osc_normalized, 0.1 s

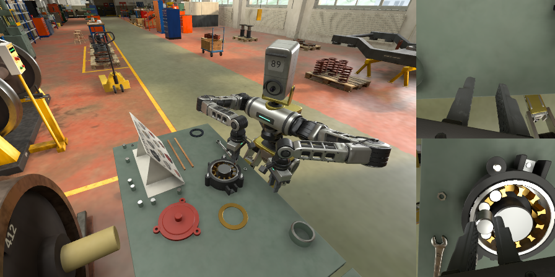R 367 42 133, -1 0 -100, 97 25 -1, 21. L 359 270 126, 0 0 -100, -46 -89 -1, 28. Base. Camera 931 532 774, -51 -64 -58, -78 62 0

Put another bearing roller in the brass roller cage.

[0.071, 0.047, -0.022, 0.001, 0.000, -0.080, 0.67, 0.000, 0.000, 0.000, 0.000, 0.000, 0.000, 0.49, 0.000, 0.000, 0.000]
